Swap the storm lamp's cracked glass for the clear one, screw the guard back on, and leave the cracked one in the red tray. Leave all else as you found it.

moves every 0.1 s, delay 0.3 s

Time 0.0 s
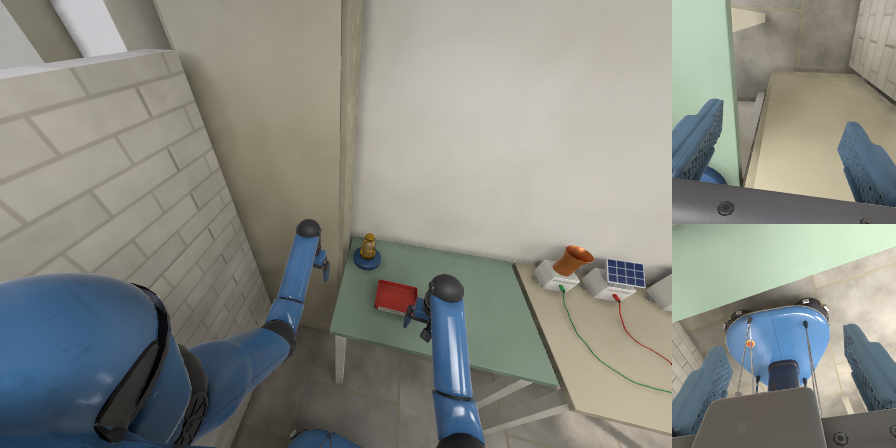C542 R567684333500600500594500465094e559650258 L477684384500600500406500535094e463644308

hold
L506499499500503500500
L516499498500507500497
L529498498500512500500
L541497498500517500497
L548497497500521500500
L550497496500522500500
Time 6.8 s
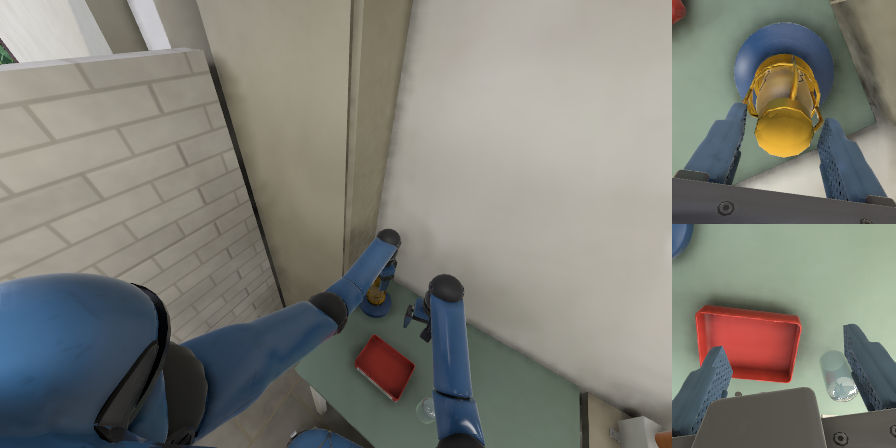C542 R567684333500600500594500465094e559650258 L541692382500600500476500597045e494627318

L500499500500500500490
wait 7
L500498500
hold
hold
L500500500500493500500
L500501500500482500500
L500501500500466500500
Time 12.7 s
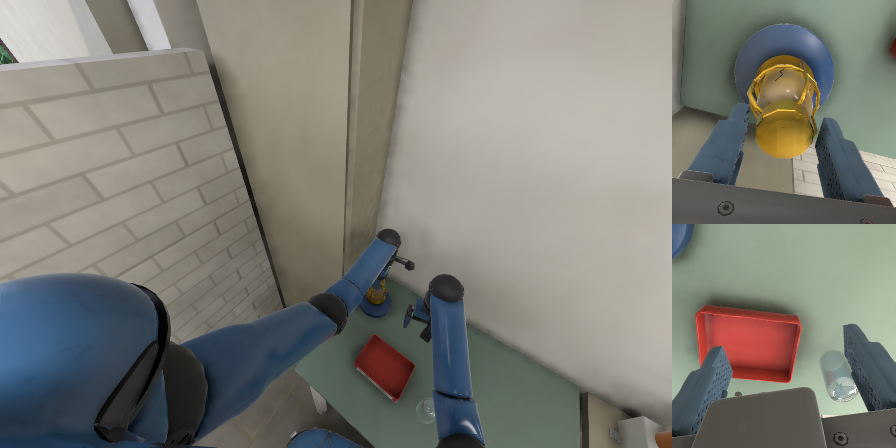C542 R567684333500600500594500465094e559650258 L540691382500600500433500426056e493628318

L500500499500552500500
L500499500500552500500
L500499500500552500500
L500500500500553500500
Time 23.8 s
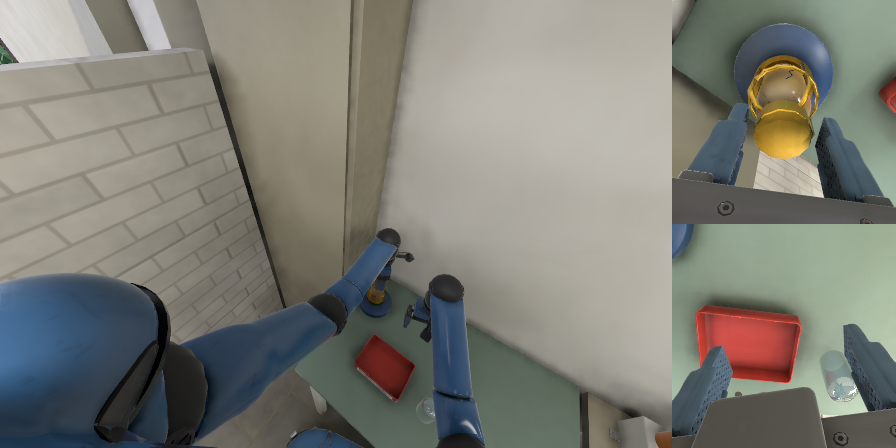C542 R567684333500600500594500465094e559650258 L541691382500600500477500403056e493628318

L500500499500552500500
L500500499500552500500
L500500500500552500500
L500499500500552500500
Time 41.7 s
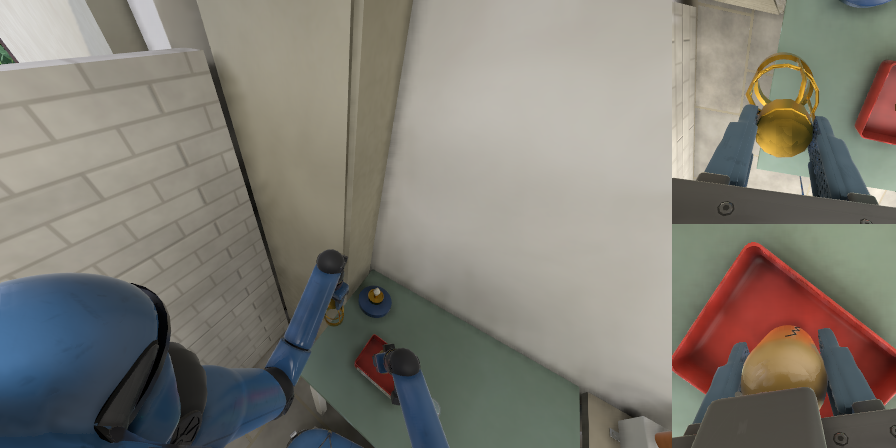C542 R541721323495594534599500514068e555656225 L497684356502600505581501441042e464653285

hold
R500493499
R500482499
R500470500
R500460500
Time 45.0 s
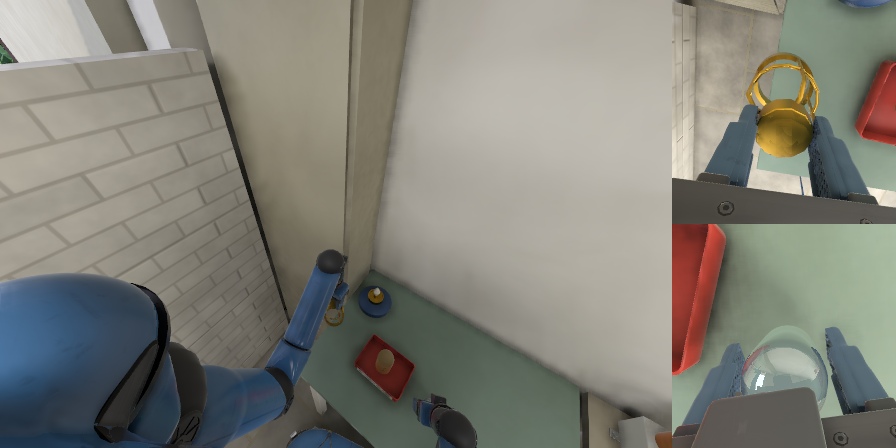C542 R570722291508594533598500478066e548650195 L497684356502600505581501441042e464653285

hold
R500500500500500500495
hold
hold
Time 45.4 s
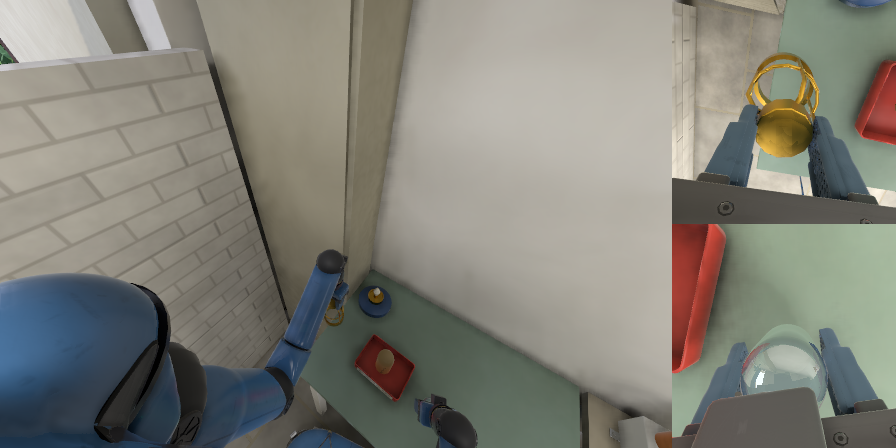C542 R570722291508594533598500478057e548650195 L497684356502600505581501441042e464653285

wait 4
R500500501
hold
hold
hold
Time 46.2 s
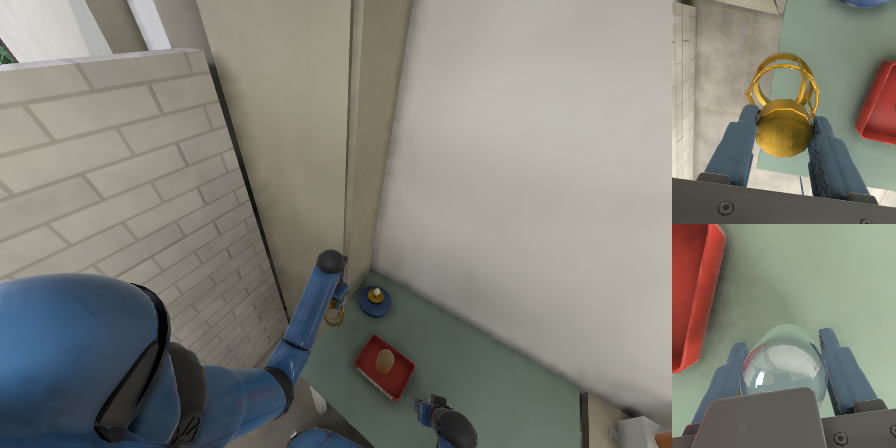C542 R570722291508594533598500478057e548650195 L497684356502600505581501441042e464653285

R500489500
R499478503
R496470512500499500500
R493466522500498500500
R490464531500497500500
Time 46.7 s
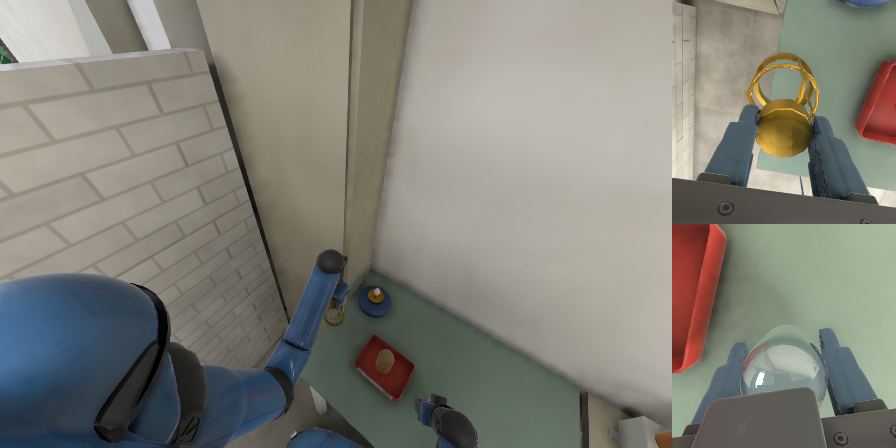C542 R570719291508594533598500478057e548650195 L497684356502600505581501441042e464653285

R489465537500496500500
R488468540500496501500
R487472541500496501500
R486480544500496500500
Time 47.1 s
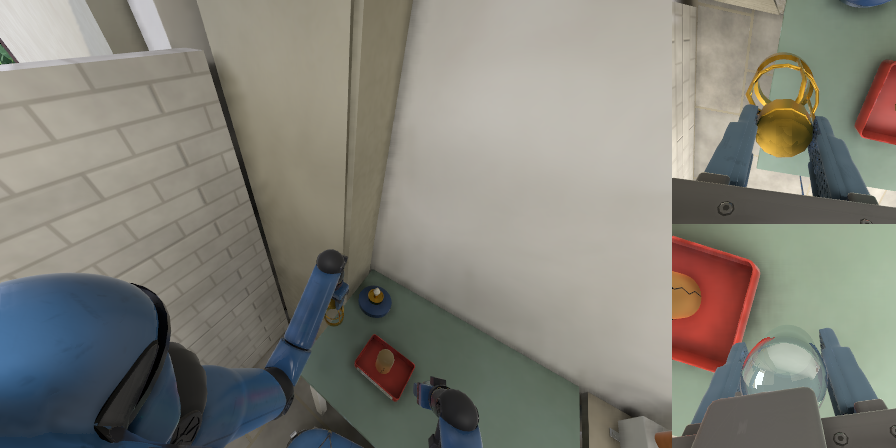C542 R567706300507594534598499481057e552653201 L497684356502600505581501441042e464653285

R485489547500495500500
R485494549500495500500
R485496549500495500500
R485496549500495500500
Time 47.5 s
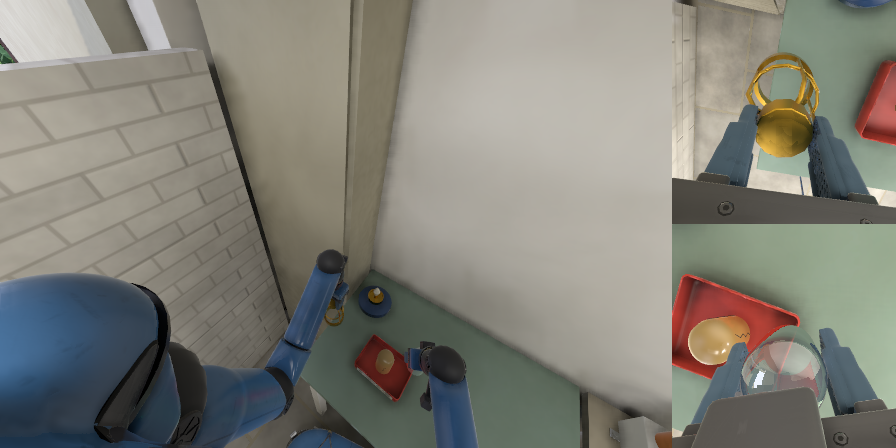C542 R561694318505594534599500487057e555656220 L497684356502600505581501441042e464653285

R484496549501495501500
R484497549501495501500
R485497549500495500500
R485496549501496500500
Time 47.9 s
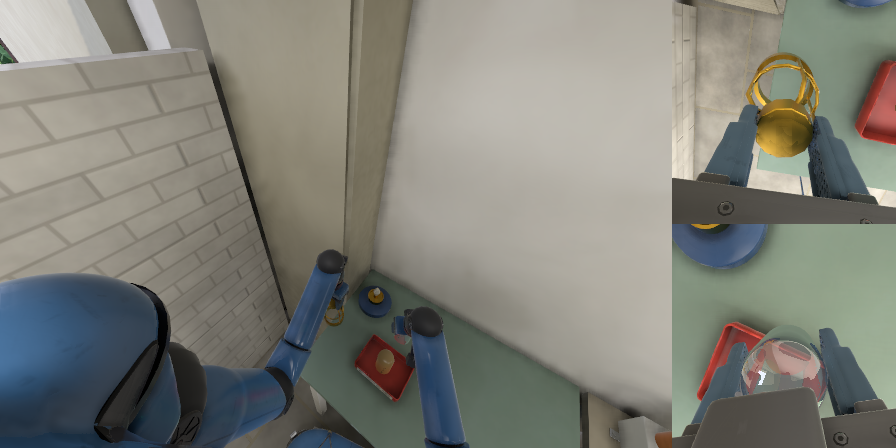C542 R554692340502594533600499495057e555655243 L497684356502600505581501441042e464653285

R485497549501496500500
R486499548501495500500
R486499545501495500500
R489499535501496500500
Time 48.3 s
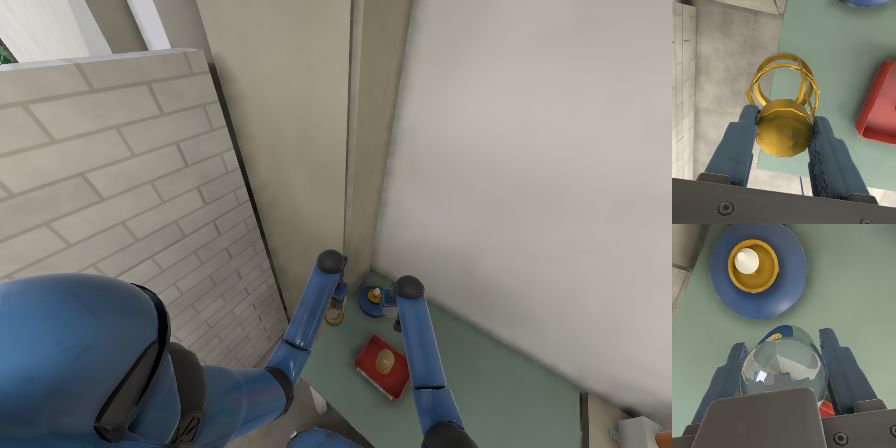C542 R547691362499594534600500502057e553648264 L497684356502600505581501441042e464653285

R493499523
R497499511
hold
hold
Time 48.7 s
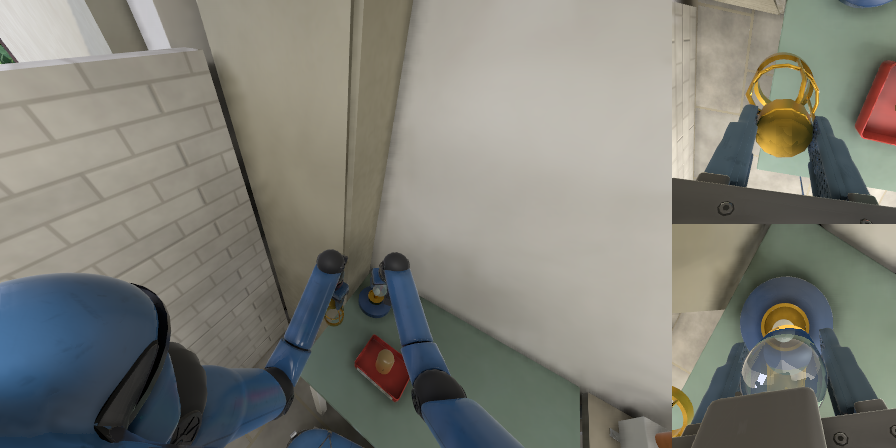C543 R541691381497594534600500509057e550637281 L497684356502600505581501441042e464653285

hold
hold
R500508499500499498500
R499518499500499496500
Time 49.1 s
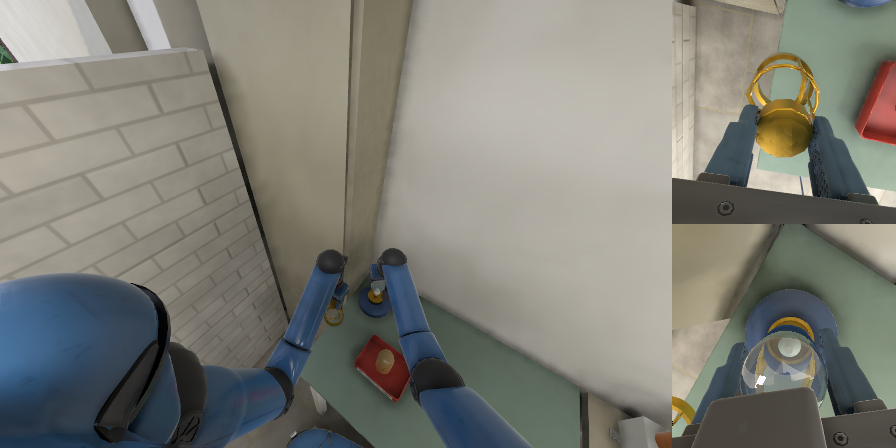C542 R540691385497594535600500509057e549634285 L497684356502600505581501441042e464653285

R499525499500500495500
R500528499500500494500
R501525499501500495500
R501518499501500497500
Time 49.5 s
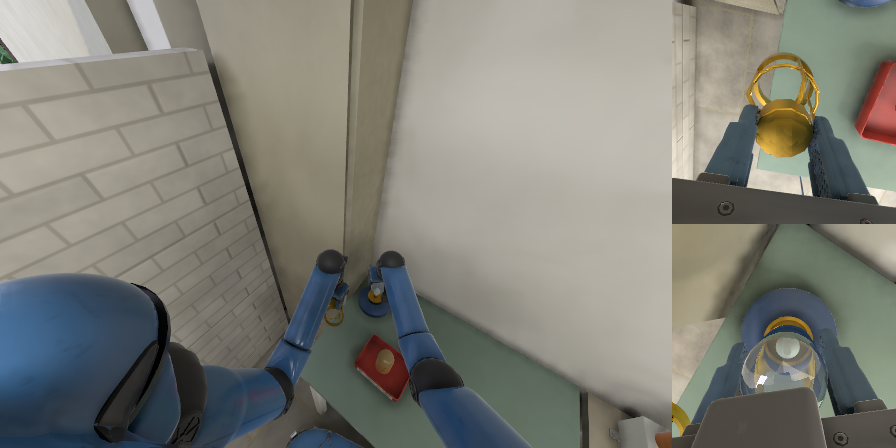C543 R540697384500594534599496510057e548634285 L497684356502600505581501441042e464653285

R500512499
R499508499
R497505499
R495502499
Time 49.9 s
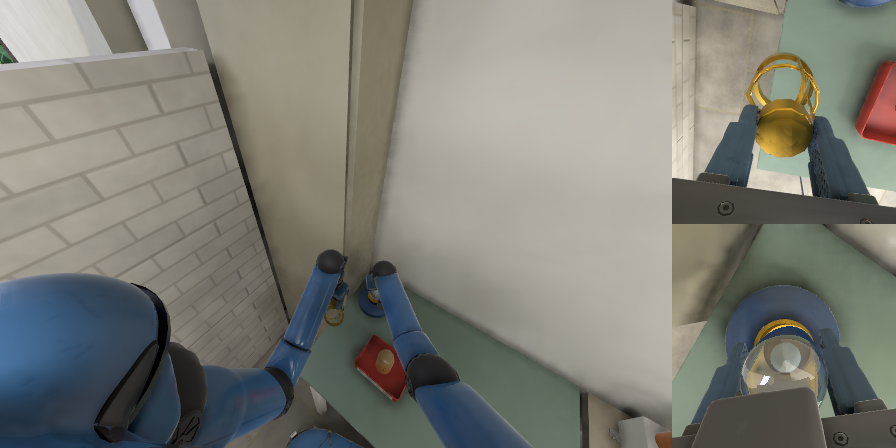C542 R540707384506593535599490510057e547632287 L497684356502600505581501441042e464653285

R497502499500500503500
R501502500499500507500
R503502500499500508500
R503502500500500505500
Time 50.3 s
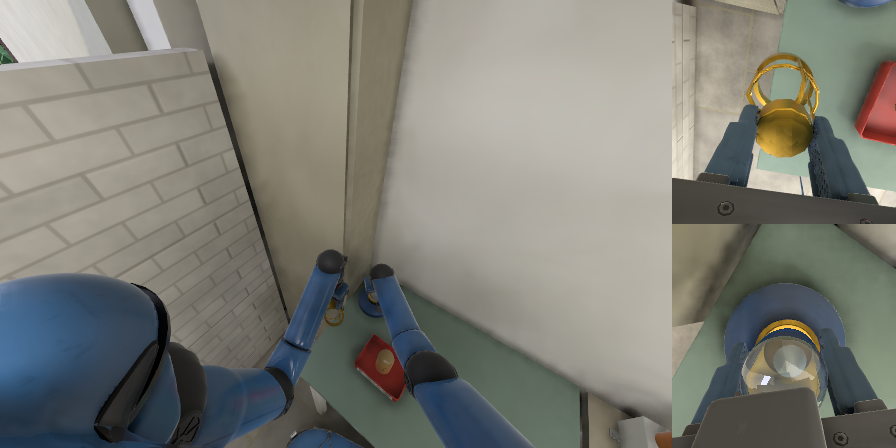C542 R539709384506593535599490510057e547632287 L497684356502600505581501441042e464653285

R502501499500500503500
R501500499
hold
hold
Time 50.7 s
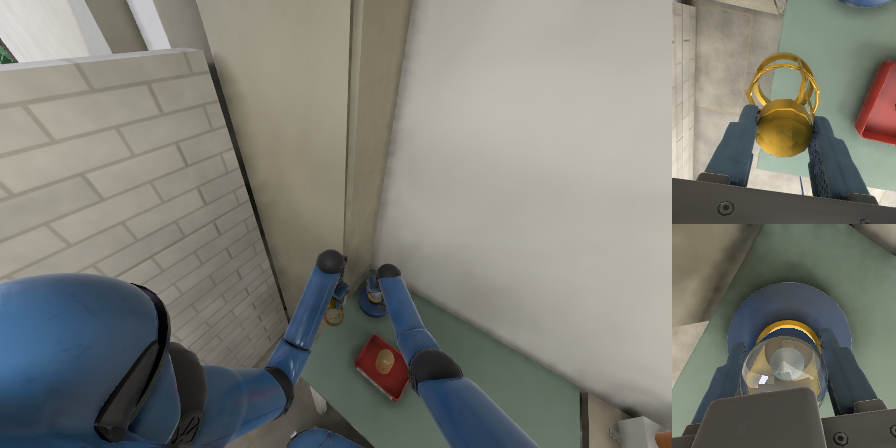C542 R540710384497594534600499510057e549631288 L497684356502600505581501441042e464653285

R500500500500500499523
hold
R500500499500500500500
hold
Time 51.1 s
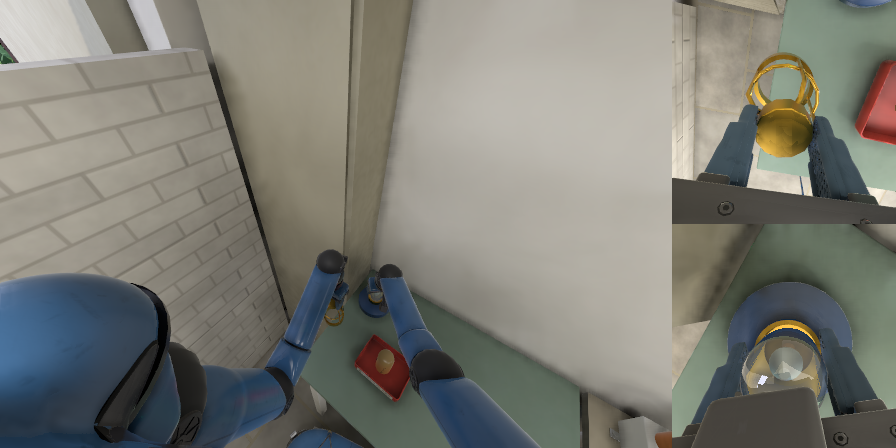C542 R540710384496594534600500510057e550631288 L497684356502600505581501441042e464653285

hold
R500500500
hold
R500499500
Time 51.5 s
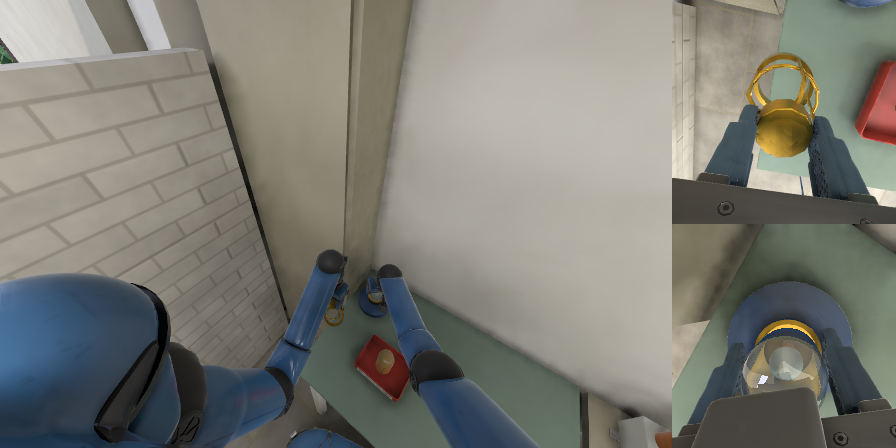C542 R540710384497594534600500510068e549632288 L497684356502600505581501441042e464653285

R500495498
R501487495
R501477491
R501466487
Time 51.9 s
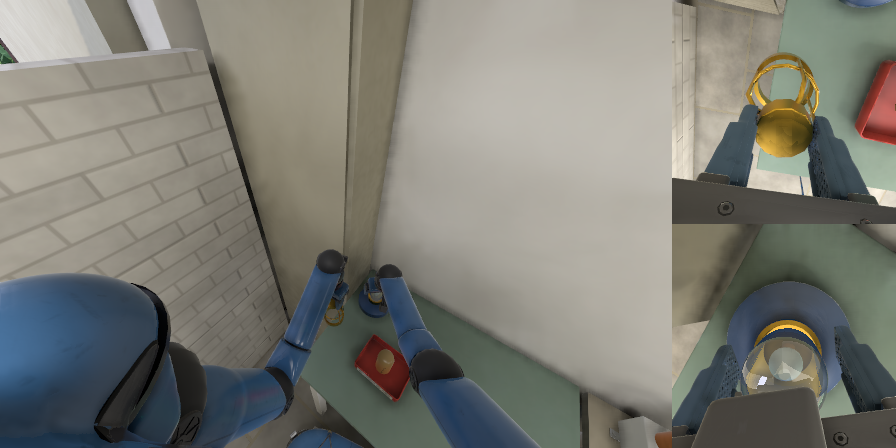C542 R540710384497594534600500510080e549632287 L497684356502600505581501441042e464653285

R503464482 L505496500501501499500
R507470476500501500500 L515491500502503499500
R513481470499503500500 L527484504503505498500
R519492465499504500500 L537478510504507498500
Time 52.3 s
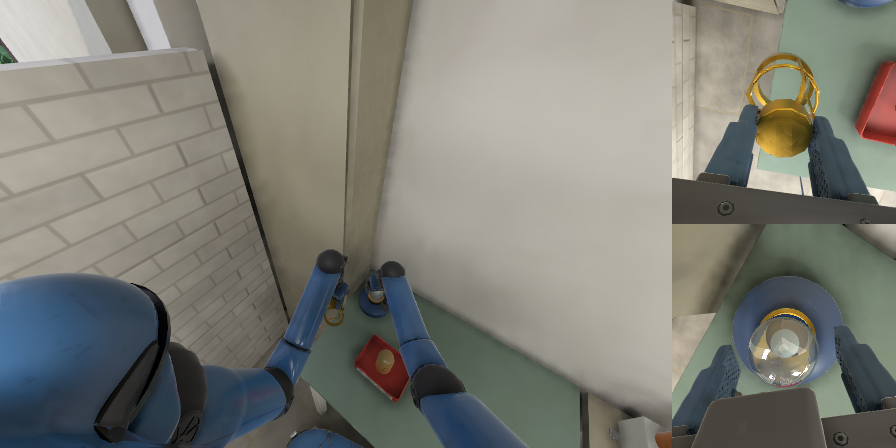C543 R541698380497594535600500510080e550639279 L497684356502600505581501441042e464653285

R523498461500505500500 L542474515504508497500
R524500459500505500500 L543472519504507497500
R524500459500505500500 L542473523502505498500
R522501460500505500500 L540476526500504500500
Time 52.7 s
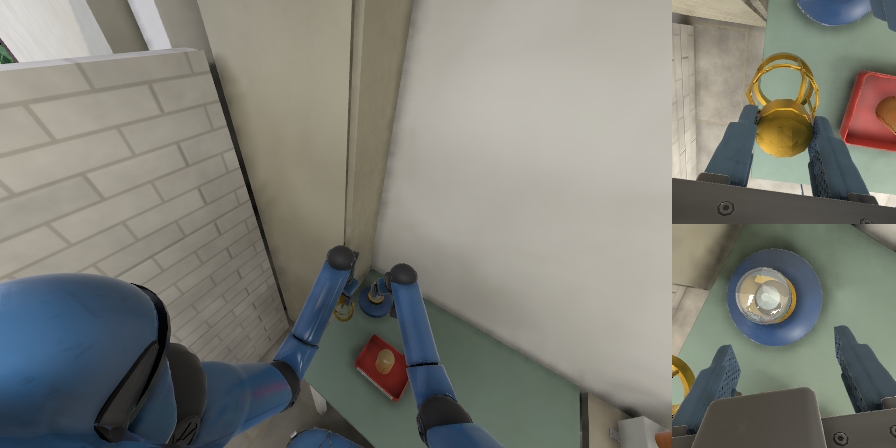C542 R546691368498594534600500506080e553645269 L508678359505599509577502436042e469651290

R519501466499504500500 L538481528497504502500
R514500475499503500500 L537488531494503504500
R508500486 L531494529493502505500
L522497522495501504500
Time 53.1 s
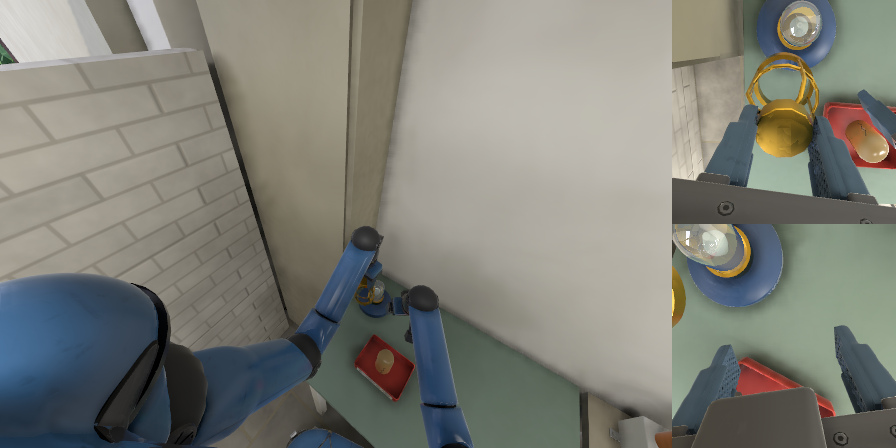C542 R557691349501594535600500498080e556653249 L528666370507599510570502429042e484640307

R500500499 L513498513497500502500
L504499505
L499499500500500500500
hold
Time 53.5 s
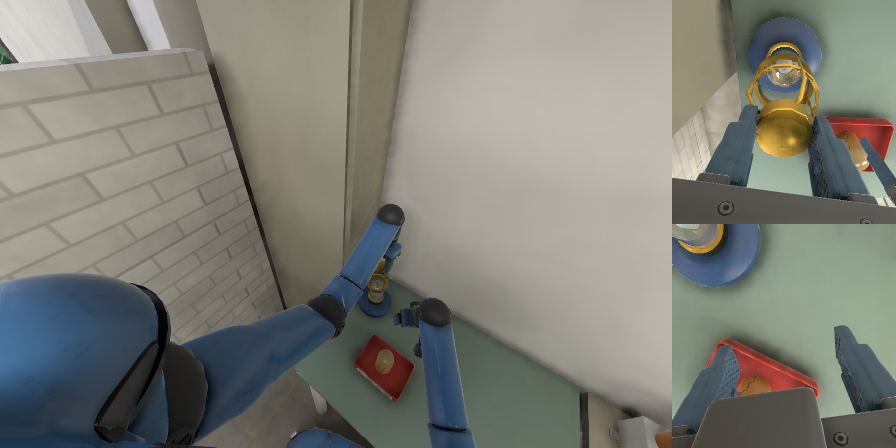C543 R560692343501594534600500496080e556654245 L539664380501600501568500427042e493627317

hold
hold
L501509500
L501520500
